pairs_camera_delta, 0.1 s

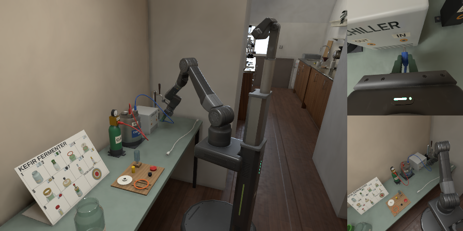R -97 38 1908, -53 75 40, 33 -25 91, 16. Base. Camera 1593, 1 -93 -36

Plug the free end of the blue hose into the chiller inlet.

position x=-8 y=-1 z=+3 rotation rx=-0.3 ry=+0.2 rz=-0.6 grip=-16 | base forward=+0 left=+0 turn_left=+0.0
